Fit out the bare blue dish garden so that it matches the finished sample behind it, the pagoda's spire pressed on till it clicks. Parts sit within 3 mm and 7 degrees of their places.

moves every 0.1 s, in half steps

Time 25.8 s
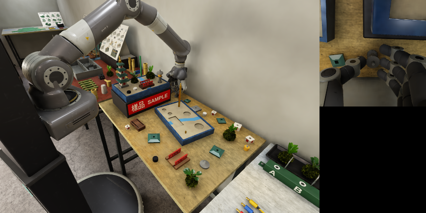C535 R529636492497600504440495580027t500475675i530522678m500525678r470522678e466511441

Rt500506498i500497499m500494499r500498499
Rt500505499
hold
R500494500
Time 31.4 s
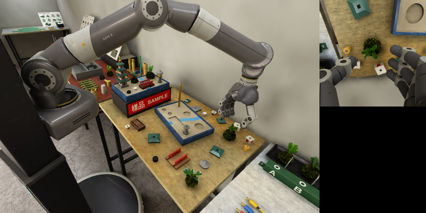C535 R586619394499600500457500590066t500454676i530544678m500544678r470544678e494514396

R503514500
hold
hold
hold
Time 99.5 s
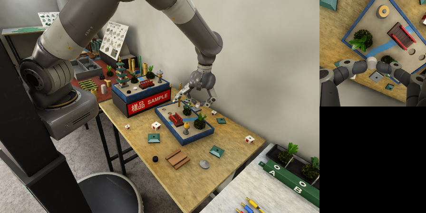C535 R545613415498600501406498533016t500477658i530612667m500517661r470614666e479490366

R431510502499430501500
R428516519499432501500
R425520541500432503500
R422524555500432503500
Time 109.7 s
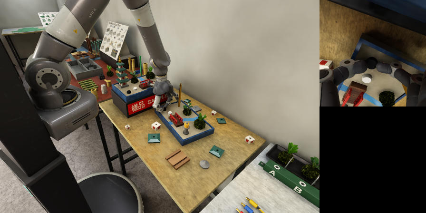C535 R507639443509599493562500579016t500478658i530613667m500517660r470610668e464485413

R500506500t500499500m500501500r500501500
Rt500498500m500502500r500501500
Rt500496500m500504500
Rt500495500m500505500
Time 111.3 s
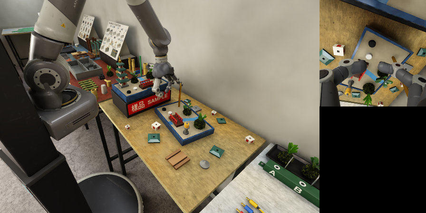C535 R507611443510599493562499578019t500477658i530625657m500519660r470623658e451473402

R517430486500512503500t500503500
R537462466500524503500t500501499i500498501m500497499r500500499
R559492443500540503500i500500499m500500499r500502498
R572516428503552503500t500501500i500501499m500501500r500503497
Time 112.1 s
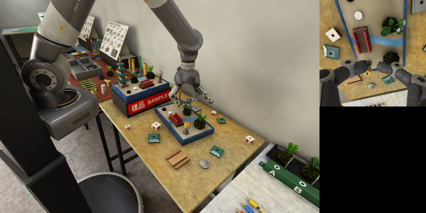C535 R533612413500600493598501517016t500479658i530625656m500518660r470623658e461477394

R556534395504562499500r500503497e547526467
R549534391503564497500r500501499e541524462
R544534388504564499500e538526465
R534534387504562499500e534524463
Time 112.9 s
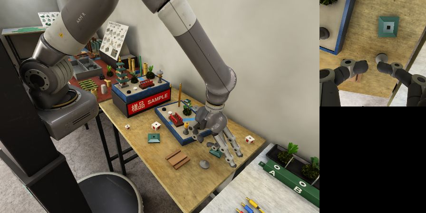C535 R547629362499600500571501429016t500479658i530625656m500518660r470625657e478489377

R506552429500536497500
R503548458499522499500
R500536483499508499500
R500518497499502499500
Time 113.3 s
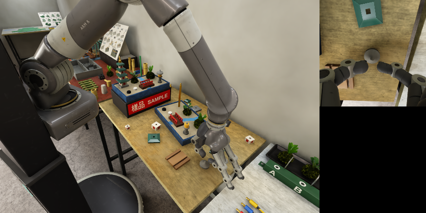C535 R547638354499600500560500420016t500479658i530625656m500518660r470625657e484495372

R499506501
R500500500
hold
hold
R499508501
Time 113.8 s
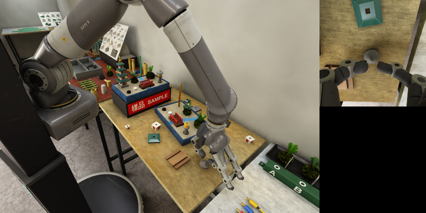C535 R547638354500600500560500420016t500479658i530625656m500518660r470625657e484495373

R499520501
R500524500
R500518500501500499500t500502500m500498500
R500510500t500505500m500495500
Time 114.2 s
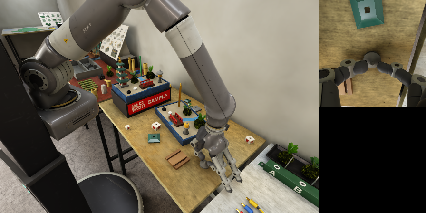C535 R547643355500600500560500420015t500479658i530625656m500518660r470625657e486498372

hold
R500502500t500504500m500495500
Rt500504500m500495500
Rt500504500m500495500
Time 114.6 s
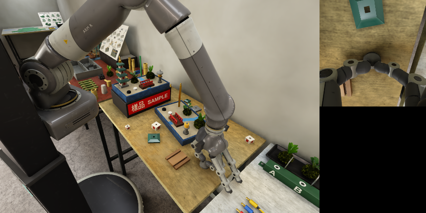C535 R547643354500600500560500420004t500484658i530625656m500512660r470625657e486498372

Rt500499500m500498500
Rt500500499i500498502m500497498r500498501
Rt500502498i500494505m500495497r500493506
Ri500493506m500496497r500493506
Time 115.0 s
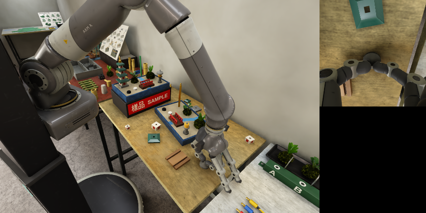C535 R547643354500600500560500420003t500484658i530621660m500511660r470621660e486498372

R499492501t500503498i500492506m500496498r500492506
R499480501t500504498i500492506m500495498r500492506
R497462511i500492506r500492506
R490446527i500492505r500492505
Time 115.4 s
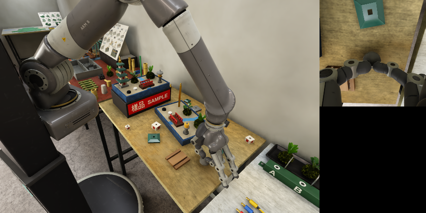C535 R546637356501600501560500420002t500485658i530612667m500511660r470611668e484495373

R479440552i500492505m500494497r500492505
R469442579t500504498i500492505r500492505
R463444593i500492505r500492505
R462444598i500492504r500493504
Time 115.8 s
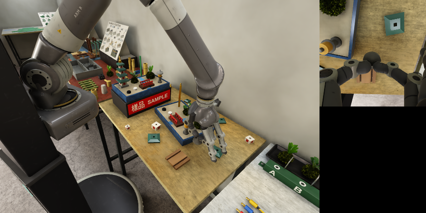C535 R540624374501600500560500420002t500485658i530602673m500511660r470601674e474485382

R463446591i500493503e448460533
R466450582501500501500i500494503e451466524
R473464567
R479482552r500498501
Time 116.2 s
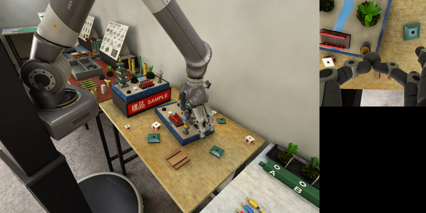C535 R533615391501600501560500420002t500485658i530595676m500511660r470598675e463477389

R487502533
R496516516
R499516504
hold
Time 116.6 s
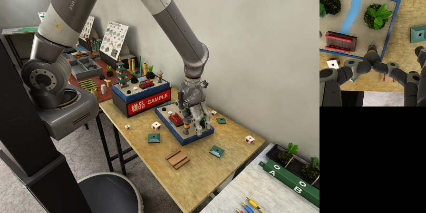C535 R532617394501600501560500420002t500485658i530595676m500511660r470597676e463477391

hold
R500506500500500497500
R500514500
R500516500499500499500
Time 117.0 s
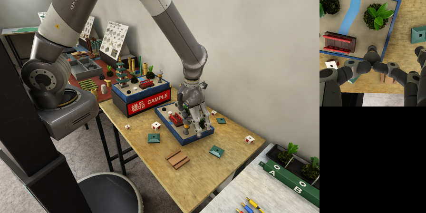C535 R532619394502600501560499420002t500485658i530595676m500511660r470597676e463478391

R500514500t500503499m500495498
R500508500t500501499m500498499
Rt500499500m500501500
R500500500t500498500m500503500
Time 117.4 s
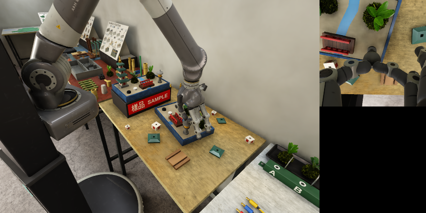C535 R532621394502600500560499420003t500484658i530595676m500511660r470597676e464479392

Rt500496500m500504500
Rt500494500i500512493m500508500r500512494
Ri500519490r500517490
Rt500497500i500520488m500504500r500514491
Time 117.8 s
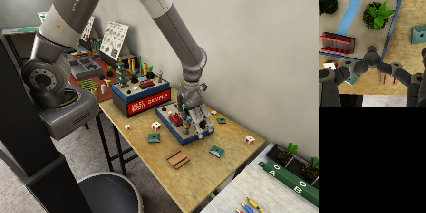C535 R532621394502600500560499420016t500479658i530610669m500518660r470610669e465479392

Ri500515489r500507495
R500488500t500491500i500506495m500509500r500514488
R501470501t500484502i500506495m500517502r500513489
R509460514501500499500t500484503m500516503
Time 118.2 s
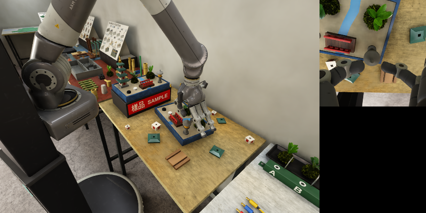C535 R533617395502600500560499420037t500469659i530616664m500530662r470618663e463477392

R520460528501502499500r500509492
R538474552503504497500i500505496
R554492573504506496500r500505496
R564508586504506496500i500505496r500504496
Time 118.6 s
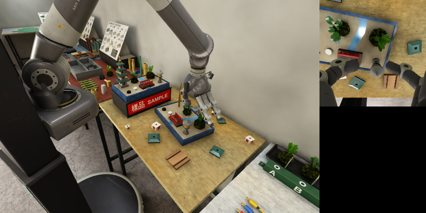C535 R542612407505600503557499418051t500461661i530620661m500536663r470624658e463478395

R568516590503506494500i500505495r500502498
R565524590504506493500i500504496r500501499
R560534593506506494500i500504496
R543544596506508494500i500503497e535552541
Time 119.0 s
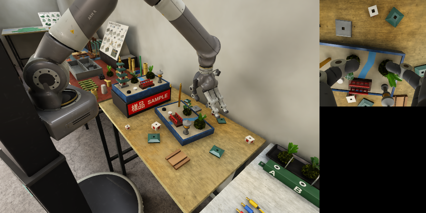C535 R557619428508600505553500415052t500461661i530621661m500536663r470625657e473489406

R526552599506508492500
R506556596506506492500
R489558593504504493500i500503497
R485560575503504494500
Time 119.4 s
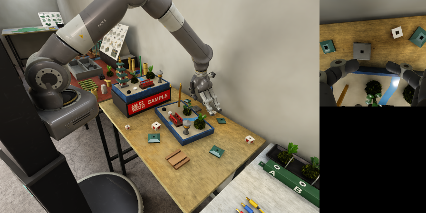C535 R558631449512599507549500413052t500461661i530619662m500536663r470625657e477500417

R486560551i500503497
R490548527503502497500i500506494
R496532510i500507494
R499516501
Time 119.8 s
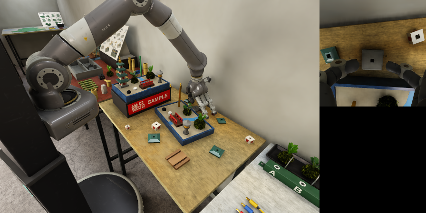C535 R556641454514599508548500412052t500461661i530621661m500536663r470625657e478506422

Ri500505496
Ri500503497
hold
Ri500501499
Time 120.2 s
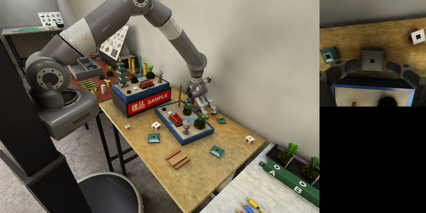C535 R556641454514599508548500412052t500461661i530624657m500536663r470625657e478506422

R500510500
R499520499
R499522499
R500516500t500502498m500498497
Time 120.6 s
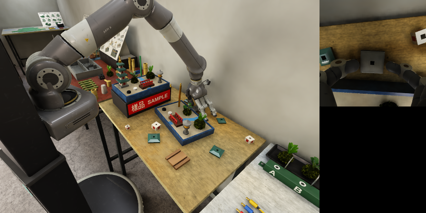C535 R556645454514599508548500412051t500461661i530625657m500536663r470625657e479508423

R500510500t500511497m500489497
R500506500t500502499i500499501m500498500r500499501
Rt500499499i500499500m500501499r500499500
Rt500496501m500498499
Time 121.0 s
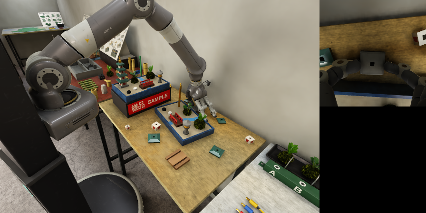C535 R556646454514599508548500412044t500465659i530623658m500532661r470623658e480509423

Rt500499501i500498502m500493497r500498502
Rt500499500i500502499m500498499r500501499
Rt500509498
Rt500501499i500499500m500498500r500501500
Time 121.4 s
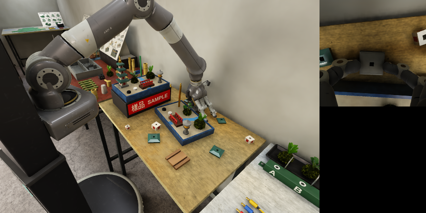C535 R556646454514599508548500412041t500466659i530625657m500530660r470624657e480509423

Rt500501499i500497503m500494499r500497503
R500490500t500502499i500493506m500489497r500493506
R500476500t500503498i500492506m500491497r500492506
R500448497500496500500t500505497i500490508r500492506
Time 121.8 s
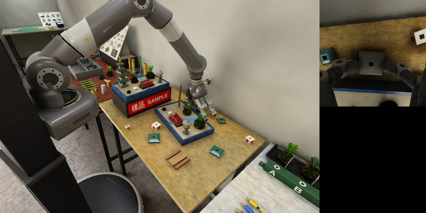C535 R556642454514599508548500412041t500464659i530614666m500528660r470617663e479508423

R499420496500492500500i500493505r500492506
R497398486500478500500i500497502r500492505
R494390475499460501500i500499501r500492505
R496400465499444501500i500501499r500492505
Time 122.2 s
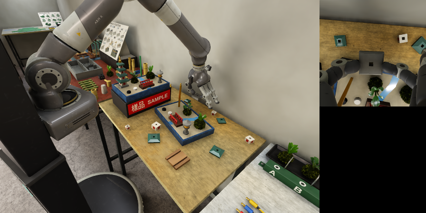C535 R555620450513599511567500425041t500464659i530607671m500528660r470607670e473495415

R494420460499432501500r500492505
R491440460501426501500r500492504
R491454460501426501500i500496502r500492504e508480432
R491464463499428501500e511490441
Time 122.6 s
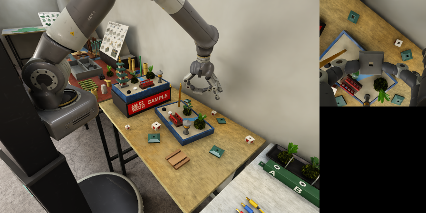C535 R553607442505599516596499472041t500464659i530606671m500528660r470598675e472487400

R491470466499426501500i500495503r500496502e511496452
R491474469500426503500i500495503
R491474472500428503500
R490478476500428500500
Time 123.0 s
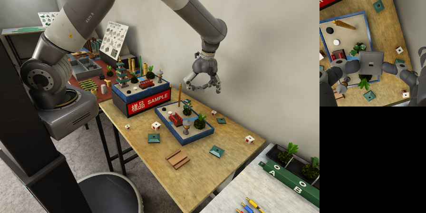C535 R551601435495599516596500528041t500464659i530600674m500528660r470595676e474486390

R490480479500428500500
R489482483499428501500
R489486486500426503500
R487488487499426501500
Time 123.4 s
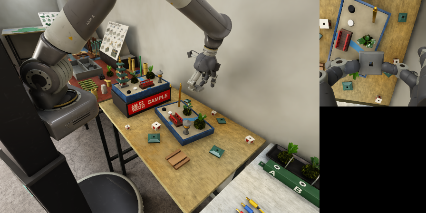C535 R548598431487599511566500575041t500464659i530600675m500528660r470595676e475487386

R486488492500428500500
R484488496500428500500
R486490497499428501500
R486490503499428501500
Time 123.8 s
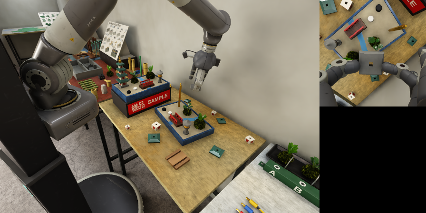C535 R545595430484599502516500599041t500464659i530600675m500528660r470595676e476487385

R484492507500428500500
R483492509500428500500e500500500
R482492510499428501500e499498501
R483492514499426499500e494496506
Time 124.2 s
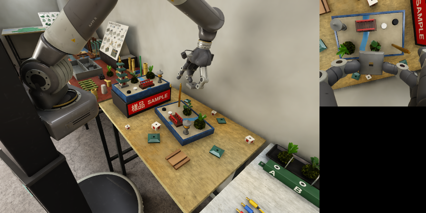C535 R541594432485599493460500592041t500464659i530600675m500528660r470595676e476487386

R482492518499428499500e493494507
R479492521500428500500
R480492523499428501500
R480492525499428501500
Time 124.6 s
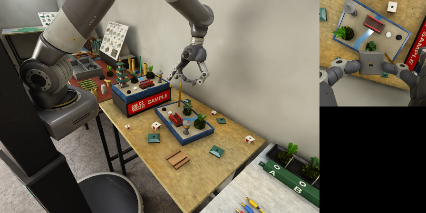C535 R537592437491599486417501556041t500464659i530600675m500528660r470595676e474486387

R477492528500428500500
R477494528500430500500
R477494531500428500500t500505498m500491496
R479498535500428500500
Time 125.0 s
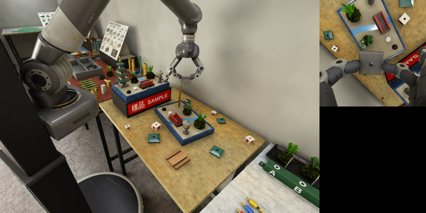C535 R532591443500599483400501503041t500464659i530600675m500528660r470595676e471483389

R479502535500430500500
R480512531501438499500
R483522525501448499500e504502496
R489526517500466500500
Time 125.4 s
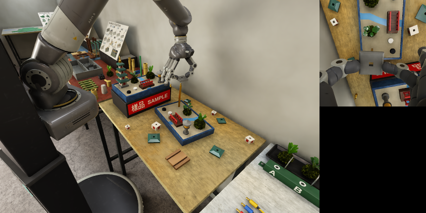C535 R529594450508599485409501459041t500464659i530600675m500528660r470595676e470482389

R496526510500484500500
R499518504501494501500
R499508501
R499500499500500500500
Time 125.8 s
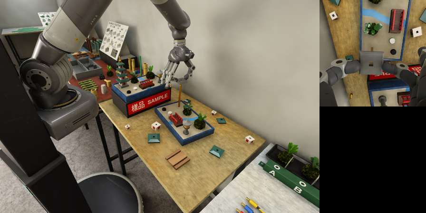C535 R528598451508599486411501455041t500464659i530600675m500528660r470595676e472484389

hold
hold
hold
R501510499
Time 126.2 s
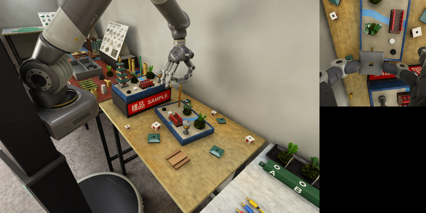C535 R528598451508599485411501455041t500464659i530600675m500528660r470595676e472484389

R500518500500500503500
R500522500
R500522500
R499526499
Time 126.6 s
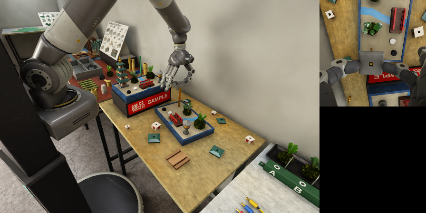C535 R528603451507599485411500455041t500464659i530600675m500528660r470595676e474486390

R500532500501498501500
R501540499514500508500
R501548496530500515500
R501544493537500520500
